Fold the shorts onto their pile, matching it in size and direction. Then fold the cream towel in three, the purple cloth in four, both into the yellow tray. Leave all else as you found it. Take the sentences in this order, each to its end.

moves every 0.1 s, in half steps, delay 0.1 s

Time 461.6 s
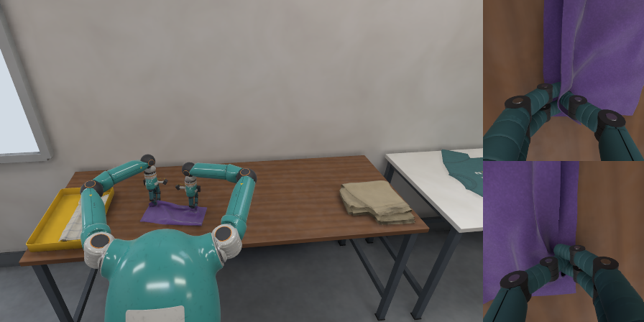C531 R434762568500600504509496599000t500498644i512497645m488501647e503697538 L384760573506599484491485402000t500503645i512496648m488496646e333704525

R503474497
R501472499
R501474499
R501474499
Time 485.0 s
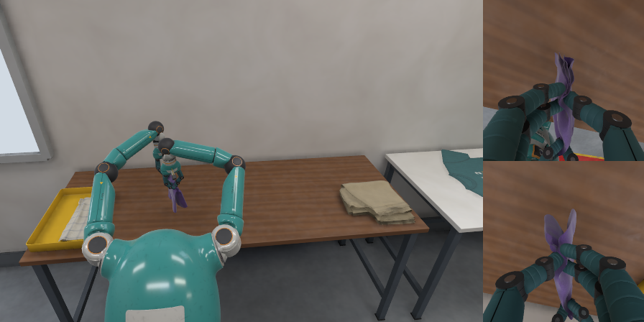C531 R418713547499598519410507457000t500492645i512504646m488503647e491677532 L406713572514598488589493546000t500508645i512494645m488495647e355678522

R513494504504478496500 L490494493504474496500
R512496505504476496500 L490494493504474496500
R512496505504476496500 L493494493504474496500
R512494505504478496500 L493496493504476496500
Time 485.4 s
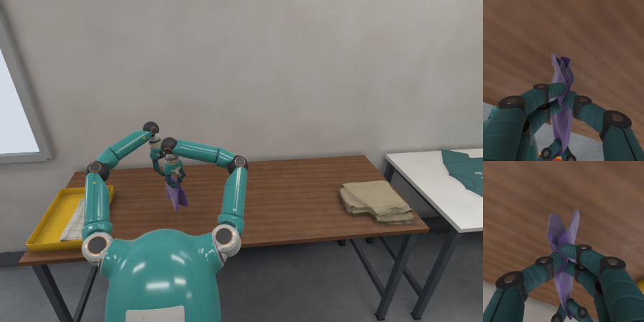C531 R421712548498598521420511442000t500492645i512504646m488503647e494677532 L404712571519598494578489562000t500508645i512494645m488495647e347676519

R510494507504478496500 L493494490503476497500
R510496509504476496500 L493494490503474497500
R510496509506476497500 L494496492504474496500
R510496509506478497500 L493496490506476497500
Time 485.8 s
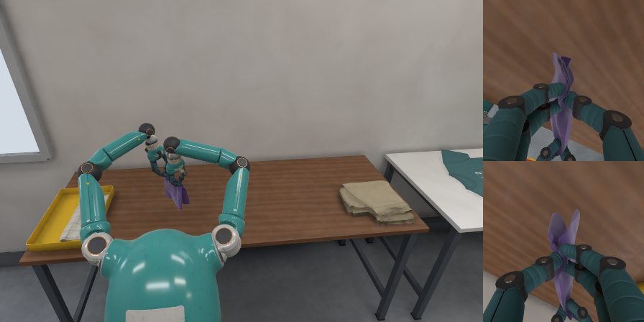C531 R423711549497597524432515429000t500492645i512504646m488503647e496678532 L403710569522598500564485575000t500508645i512494645m488495647e341675516

R509496511504478496500 L494496489506474497500
R509496511504476496500 L494496489504474496500
R509498511503476497500 L494496489504476496500
R510498512503476497500 L495496487504476496500
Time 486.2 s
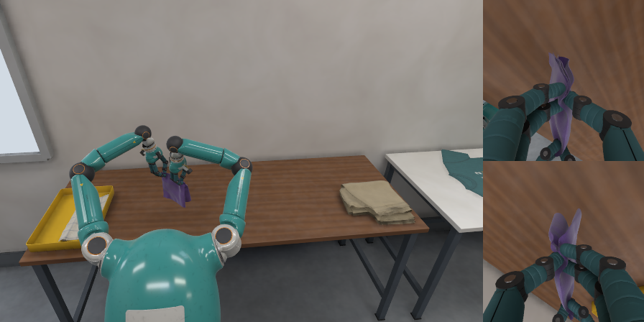C531 R425710552495596526445520419000t500492645i512504646m488503647e498679532 L401710567524597508548481585000t500508645i512494645m488495647e335674513

R509498514504478496500e513502498 L497498489504474496500
R508498512506480497500e511498497 L497498489503476497500e481504491
R505498507504486498500 L495500493501486499500
L499500499
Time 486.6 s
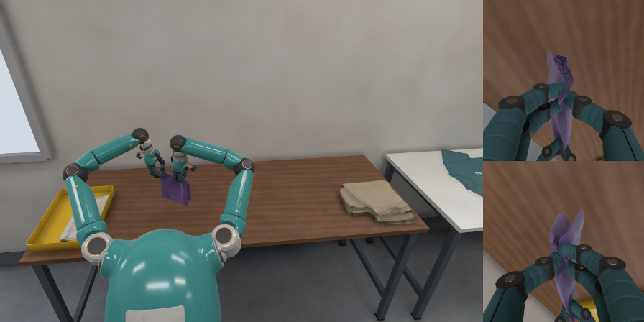C531 R427709554493596528461523411000t500492645i512504646m488503647e501680532 L400709565524596516531477592000t500508645i512494645m488495647e331673510

hold
hold
B500501501
B502503505
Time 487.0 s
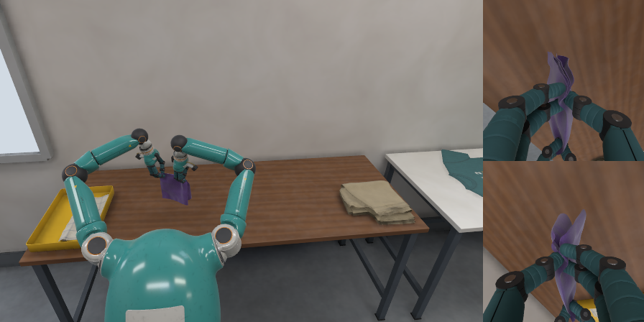C531 R427709555492596529463524410000t500492645i512504646m488503647e501680532 L400709564524596516530477593000t500508645i512494645m488495647e330673510

B504508512
B507514521
B510520530
B512526538
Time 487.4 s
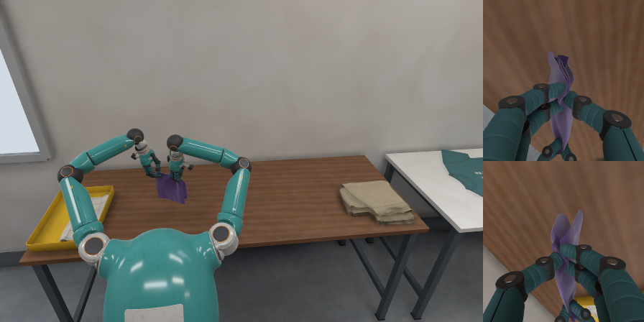C531 R420709556491595528466524409000t500492645i512504646m488503647e494680536 L393709565523596517527477594000t500508645i512494645m488495647e324673508

B514530543
B515533548
B516535551
B516536553
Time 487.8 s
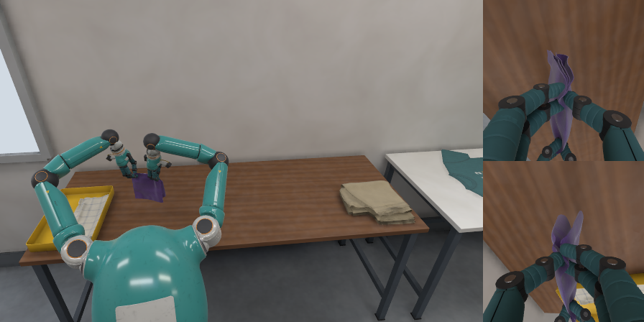C531 R390709558488596527478524405000t500492645i512504646m488503647e467680548 L363709564521596520514477596000t500508645i512494645m488495647e302673498

L499500499 B516536553
B516535552
B515533549
B514530544
